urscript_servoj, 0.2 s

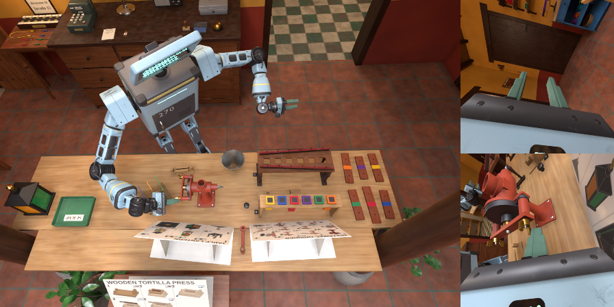R joints 43 48 -24 91 -78 74 -27, 490 -259 147, 14 80 -58, 69 -50 -53, 0. L joints 41 79 -66 107 -24 -95 -146, 401 644 181, 48 88 2, 0 3 -100, 42. Torso joints 479. Base. Camera 1105 -272 1454, -44 26 -86, 58 81 -5
servoj([0.7429, 0.8373, -0.4240, 1.5822, -1.3528, 1.2875, -0.4774]) # right
rq_move(255) # right
servoj([0.7180, 1.3801, -1.1604, 1.8642, -0.4165, -1.6529, -2.5450]) # left
rq_move(159) # left
set_torso([0.479])
set_base([0.000, 0.000, 0.0000])

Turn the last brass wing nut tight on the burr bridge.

servoj([0.7288, 0.8424, -0.4228, 1.6056, -1.3544, 1.2771, -0.4670]) # right
rq_move(254) # right
